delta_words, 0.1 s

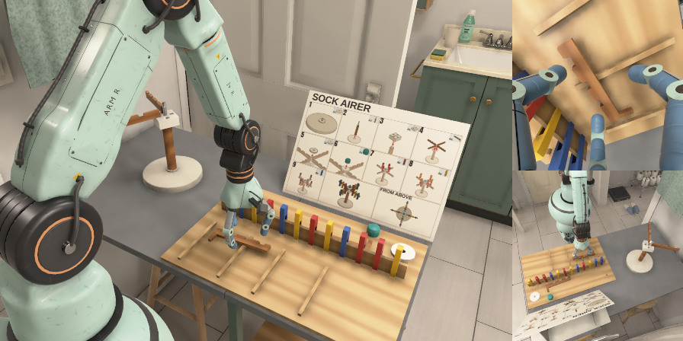R -28 657 737, 4 100 -6, -100 4 -2, 77, tips 0 -46 147, 40 23 147, -40 23 146. Base. Camera 1540, 0 55 83, 100 0 0

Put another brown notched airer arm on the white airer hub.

R left 2 down 12 near 1 tipaway 1 cw 1 tipright 1 open 1t500500500i500500500m500500499 B500500500
